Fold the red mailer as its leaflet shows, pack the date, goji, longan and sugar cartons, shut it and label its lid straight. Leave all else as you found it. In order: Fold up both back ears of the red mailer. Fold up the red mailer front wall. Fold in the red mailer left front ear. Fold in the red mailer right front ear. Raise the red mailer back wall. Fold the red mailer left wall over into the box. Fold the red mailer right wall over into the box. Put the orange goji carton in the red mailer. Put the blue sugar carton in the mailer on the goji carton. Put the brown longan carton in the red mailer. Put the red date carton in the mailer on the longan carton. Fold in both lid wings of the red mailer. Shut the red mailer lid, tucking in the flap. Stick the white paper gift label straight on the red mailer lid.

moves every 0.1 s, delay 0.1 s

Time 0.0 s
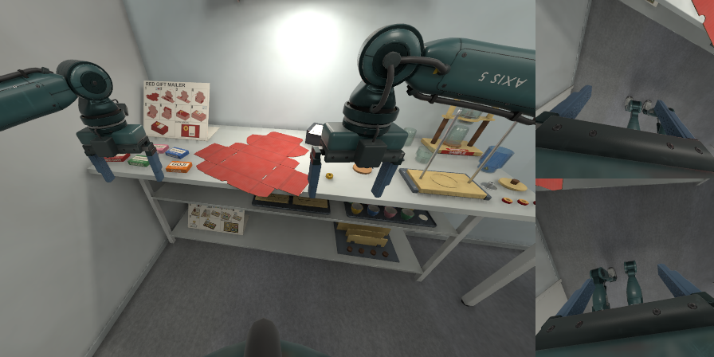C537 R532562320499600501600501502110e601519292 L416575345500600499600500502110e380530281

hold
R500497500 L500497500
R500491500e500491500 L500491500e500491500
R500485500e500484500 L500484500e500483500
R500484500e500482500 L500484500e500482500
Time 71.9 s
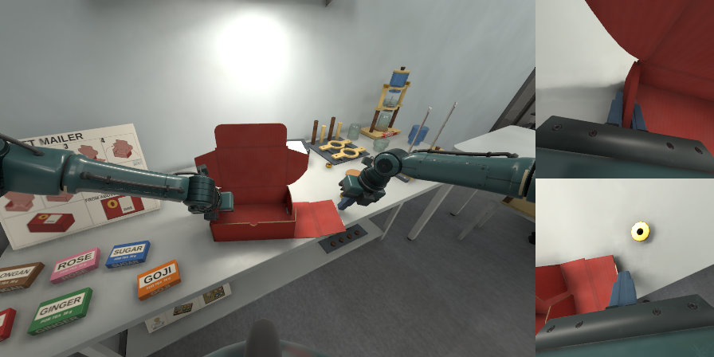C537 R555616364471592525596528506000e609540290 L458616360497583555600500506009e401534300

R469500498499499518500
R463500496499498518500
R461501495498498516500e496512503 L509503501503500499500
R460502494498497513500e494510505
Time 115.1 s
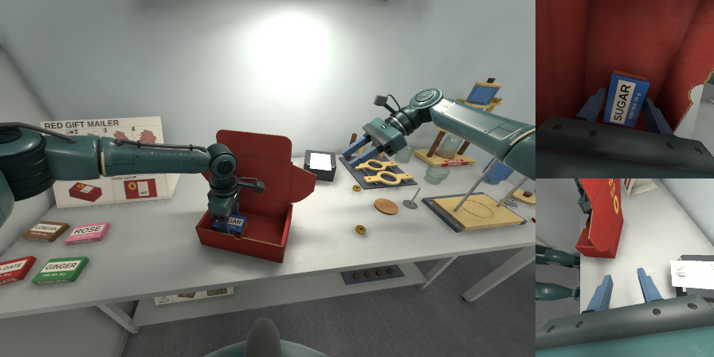C537 R552573369425566495493499600044e601540297 L470615344500600499477499403068e410535305

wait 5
L499500500
hold
hold
hold
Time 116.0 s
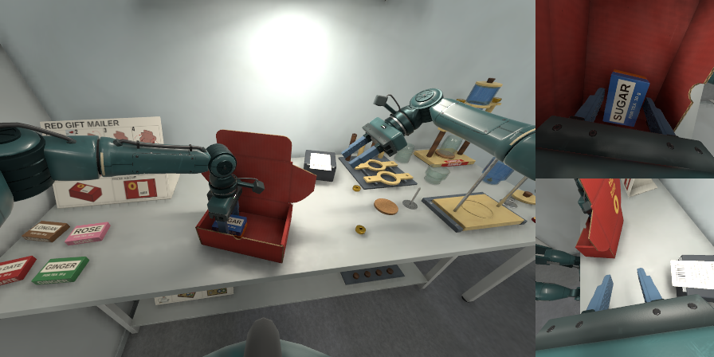C537 R552573369425566495493499600044e601540297 L470615343500600499477499403068e410535305

L500475499
L498451499501499500516
L489448500502489500500e487473489
L478463499502478500500e481477485
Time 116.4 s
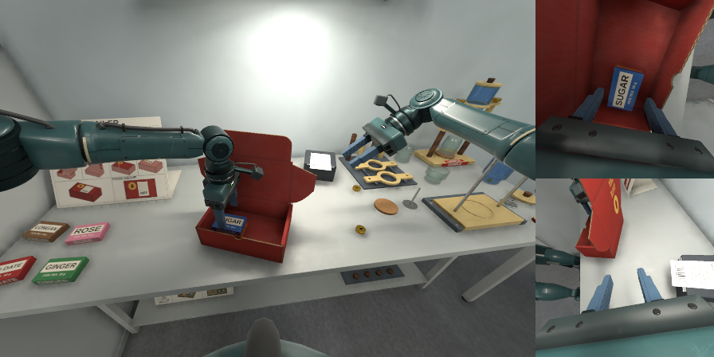C537 R552573369425566495493499600044e601540297 L467599343500600501483501401080e407528302

L466480499502472499500e474486482
L458494499502470499500
L454502500503469499500
L455504500503469500500
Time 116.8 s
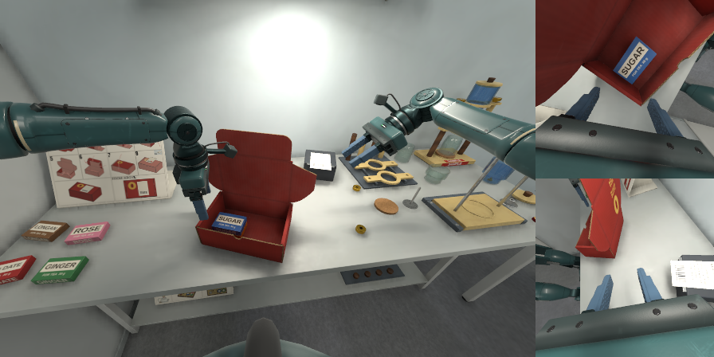C537 R552573369425566495493499600044e601540297 L450594343500600505528505404084e394524293

L455504499503470500500e474500478
L455503499503470499500
L455503499503469499500
L455503500503469500500
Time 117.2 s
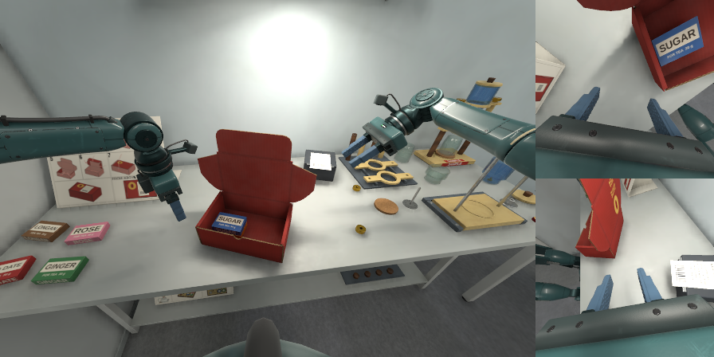C537 R552573369425566495493499600044e601540297 L433595343498600509563508423084e385525286

L455503500503469500500
L455504499503470499500e484502479
L455504499503470499500e486504481
L455503500503469500500e487506482
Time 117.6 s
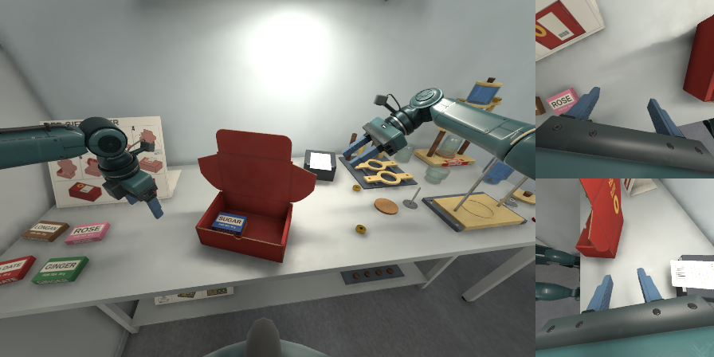C537 R552573369425566495493499600044e601540297 L411597342493599512594510466084e375528274

L455504499503469500500e489505483
L455503499503470499500
L455503500503470499500
L455503500503470500500
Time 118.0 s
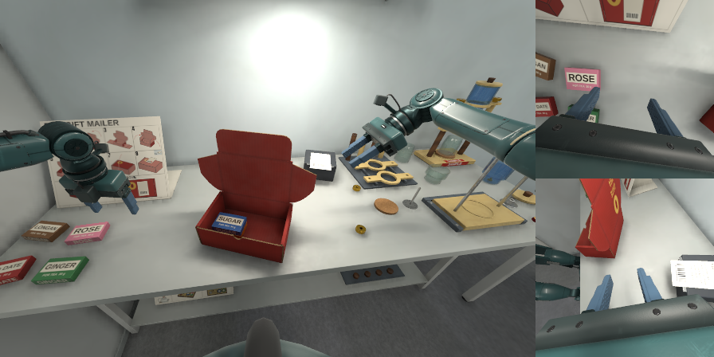C537 R552573369425566495493499600044e601540297 L391598342489599512599510513084e370530267

L456503499503470500500
L455503499503469499500
L455503499503469499500
L455503499503470500500e499500498
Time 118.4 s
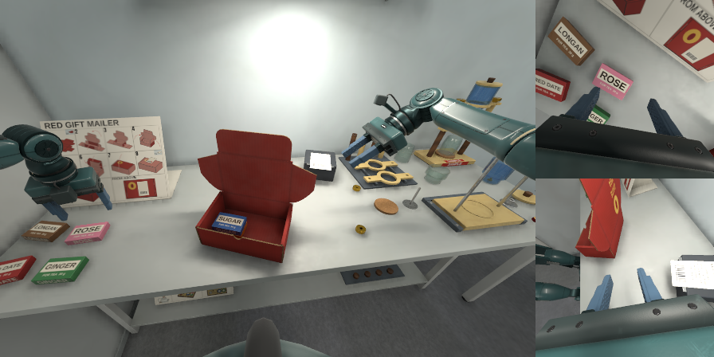C537 R552573369425566495493499600044e601540297 L373600342485598510585508552084e369533263

L455504500503470500500
L456503500504470500500
L455503500504470499500
L455503500503469499500
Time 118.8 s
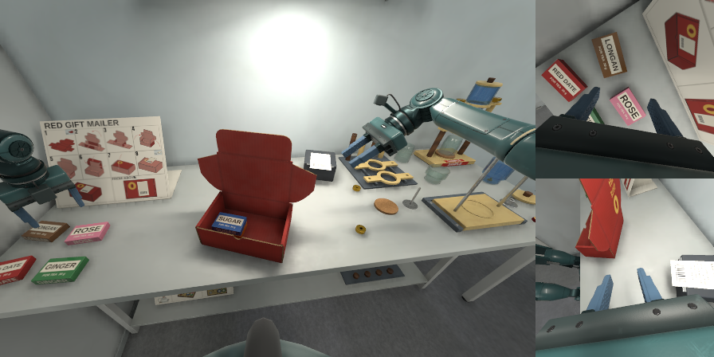C537 R552573369425566495493499600044e601540297 L354601341481598507552504585084e368534263

L455504499503469500500
L459504499503472500500
L474502500502483500500
hold
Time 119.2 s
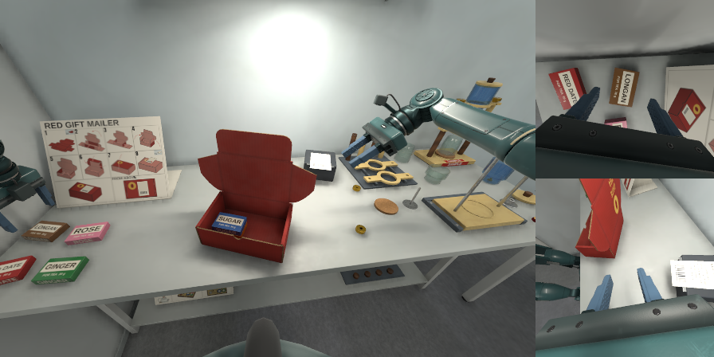C537 R552573369425566495493499600044e601540297 L335603341480598503512500599084e371536269

hold
hold
L500513500500501500497
L501526501
